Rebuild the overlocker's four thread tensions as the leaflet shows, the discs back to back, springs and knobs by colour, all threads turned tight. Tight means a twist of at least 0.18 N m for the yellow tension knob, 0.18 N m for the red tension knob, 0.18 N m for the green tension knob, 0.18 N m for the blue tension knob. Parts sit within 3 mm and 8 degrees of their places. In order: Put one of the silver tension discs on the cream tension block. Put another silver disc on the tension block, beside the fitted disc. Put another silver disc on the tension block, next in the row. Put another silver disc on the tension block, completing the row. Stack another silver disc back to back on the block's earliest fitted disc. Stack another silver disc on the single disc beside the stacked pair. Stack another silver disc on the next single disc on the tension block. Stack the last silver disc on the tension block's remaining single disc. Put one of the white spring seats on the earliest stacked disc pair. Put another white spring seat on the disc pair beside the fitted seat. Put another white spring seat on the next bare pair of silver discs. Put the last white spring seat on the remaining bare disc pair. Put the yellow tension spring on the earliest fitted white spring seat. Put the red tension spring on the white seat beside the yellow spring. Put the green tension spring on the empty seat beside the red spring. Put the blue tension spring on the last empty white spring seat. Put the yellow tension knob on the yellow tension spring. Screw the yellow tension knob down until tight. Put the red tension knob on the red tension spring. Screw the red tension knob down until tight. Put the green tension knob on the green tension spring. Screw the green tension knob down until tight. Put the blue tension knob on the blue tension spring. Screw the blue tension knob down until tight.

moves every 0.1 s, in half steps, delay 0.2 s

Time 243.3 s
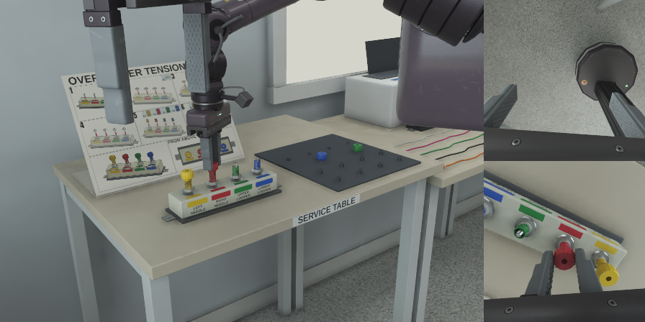C520 R479591496501600500448500414025e542495525 L480524358500600500544500590110e543448317

R501504502500616500500e498502499
R501504502500616500500e497502497
R501504504500616500500e497500497
R503504503500616500500e500504500
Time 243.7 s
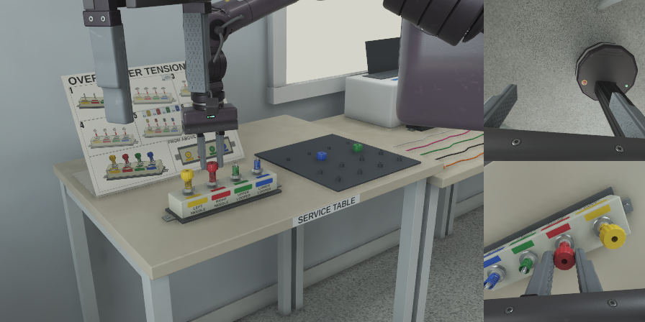C520 R479591496500600500401500486025e542495525 L480524358500600500544500590110e543449317

R503504503500618500500e496502495
R503504503500618500500e496502495
R502504501500616500500e497502497
R502504501500614500500e497506497
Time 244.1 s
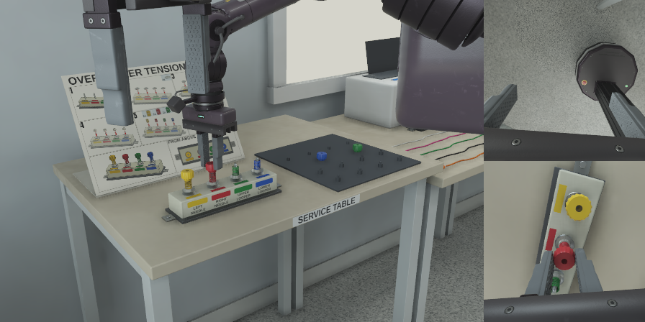C520 R479591496500600500427500568025e542495525 L480524358500600500544500590110e544449317

R502504501500616500500e497506497
R502504501500616500500
R502504501500608500500
R502504501500568500500
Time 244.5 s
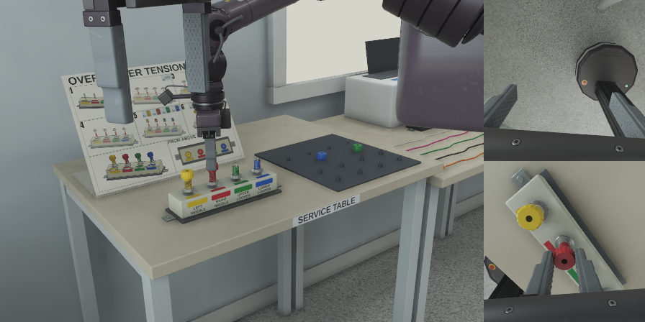C520 R479591496500600500507500600025e542495525 L480524358500600500544500590110e544449317

hold
hold
R502504501500500500500
R502500501
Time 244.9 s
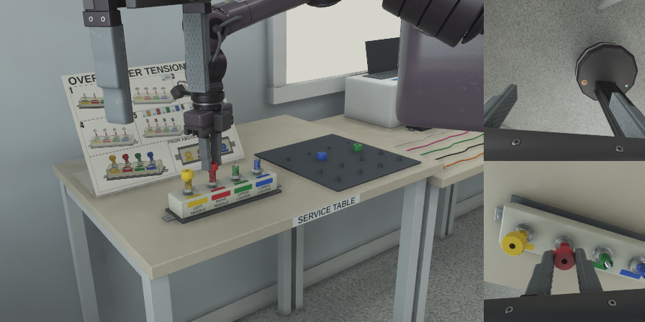C520 R479591496500600500556500583025e542499526 L480524358500600500544500590110e544449317

hold
hold
hold
R502498501500500500500
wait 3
